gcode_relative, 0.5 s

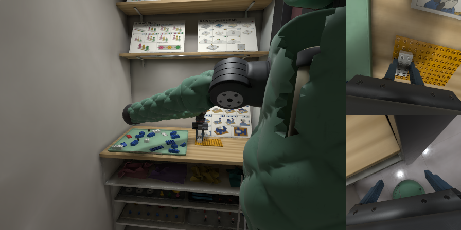R 423 -61 24, 34 0 -94, 0 -100 0, 110. L 675 438 28, -1 0 -100, 18 -98 0, 30. Base. Camera -505 241 472, 92 31 -22, 32 -95 0

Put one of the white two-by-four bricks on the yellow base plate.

T1 G91 G1 X0.0 Y0.1 Z0.0
T2 G91 G1 X0.7 Y0.6 Z-3.5 A0.0 B0.0 C0.0 S20.1
